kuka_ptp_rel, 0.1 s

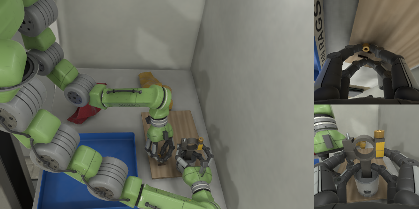R joints 20 29 15 39 132 -135 44, 587 -129 121, 6 99 -9, 100 -6 -5, 68, tips 18 -45 147, 18 39 146, -18 16 145, -18 -19 147. L joints -28 4 36 73 54 -123 -85, 497 -84 32, 11 -29 -95, 93 36 0, 12, tips 18 12 146, 18 -16 146, -18 -6 146, -18 6 146. Torso joints 674. Base. Camera 275 -760 1011, 18 69 -71, 98 -15 10

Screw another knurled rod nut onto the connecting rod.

R: GRIP(53.1)
L: PTP_REL {A1 0.03, A2 -0.09, A3 0.94, A4 -0.17, A5 0.45, A6 -1.16, A7 1.75}
L: GRIP(0.0)
L: SET_thumb({thumb_x 0.0, thumb_y -1.4, thumb_z -0.8})
L: SET_index({index_x 0.0, index_y 2.6, index_z -0.9})
L: SET_middle({middle_x 0.0, middle_y 2.7, middle_z -1.3})
L: SET_ring({ring_x 0.0, ring_y -1.8, ring_z -0.9})
